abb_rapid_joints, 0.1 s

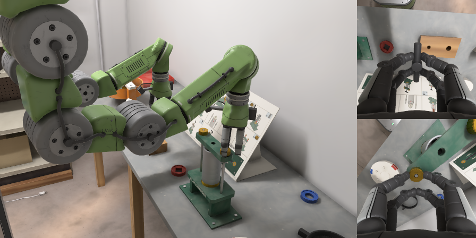R joints -8 0 62 52 117 151 77, 537 -136 244, 0 -1 -100, 67 74 0, 22, tips 19 -19 146, 18 19 146, -18 4 141, -18 -6 141. L joints 9 -6 49 66 125 142 26, 500 262 172, -1 -1 -100, -1 100 -1, 7, tips 19 13 146, 18 -11 146, -18 -11 146, -18 12 146. Torso joints 814. Base. Camera 23 -776 756, 42 78 -46, 89 -46 2
T_ROB_R: MoveAbsJ [-7.9,-0.1,62.4,51.8,116.7,151.2,76.7], vmax, fine, tool0;
T_ROB_R: g_MoveTo 22.1;
T_ROB_R: Set_thumb [18.6,-18.9,146.3];
T_ROB_R: Set_index [18.4,19.2,146.5];
T_ROB_R: Set_middle [-18.4,3.9,140.7];
T_ROB_R: Set_ring [-18.4,-5.6,141.2];
T_ROB_L: MoveAbsJ [9.2,-5.7,49.1,66.4,124.8,142.4,26.0], vmax, fine, tool0;
T_ROB_L: g_MoveTo 7.5;
T_ROB_L: Set_thumb [18.7,12.8,145.6];
T_ROB_L: Set_index [18.4,-10.7,146.2];
T_ROB_L: Set_middle [-18.4,-11.0,146.1];
T_ROB_L: Set_ring [-18.4,12.5,145.9];
Set_torso [813.6];
Set_base [0.0,0.0,0.0];

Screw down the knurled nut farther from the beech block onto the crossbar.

T_ROB_R: MoveAbsJ [-7.8,0.3,62.3,51.8,116.1,152.0,82.3], vmax, fine, tool0;
T_ROB_R: g_MoveTo 7.0;
T_ROB_R: Set_thumb [18.8,16.0,127.1];
T_ROB_R: Set_index [18.4,-27.0,116.3];
T_ROB_R: Set_middle [-18.4,-24.6,120.1];
T_ROB_R: Set_ring [-18.4,24.2,120.4];
T_ROB_L: MoveAbsJ [9.2,-5.6,49.0,66.4,124.9,142.3,26.1], vmax, fine, tool0;
T_ROB_L: g_MoveTo 0.0;
T_ROB_L: Set_thumb [18.7,-4.0,137.6];
T_ROB_L: Set_index [18.4,11.5,135.1];
T_ROB_L: Set_middle [-18.4,11.1,135.1];
T_ROB_L: Set_ring [-18.4,-10.5,134.8];
Set_base [0.0,0.1,0.0];
